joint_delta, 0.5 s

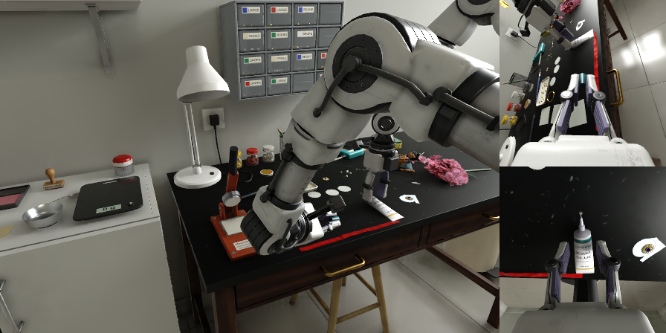R joints 136 17 112 -29 -25 42, 507 -332 38, 1 0 -100, -46 -89 -1, 42. L joints 118 -17 93 89 -77 158, 528 -65 86, -17 -92 -35, -63 37 -68, 10. Torso joints 530. Camera 310 498 467, 57 -73 -39, -80 -60 -4

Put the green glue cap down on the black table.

R530462528595532286486 L500500500500500500497
